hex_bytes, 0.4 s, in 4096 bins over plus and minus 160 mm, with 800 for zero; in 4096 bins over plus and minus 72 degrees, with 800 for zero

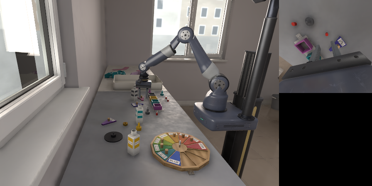R 40 434 1208, 0 100 0, -100 0 8, 37. Base. Camera 531, 1 32 95, 100 -3 0

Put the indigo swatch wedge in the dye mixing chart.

55A9F69647F880A831A8F800800800
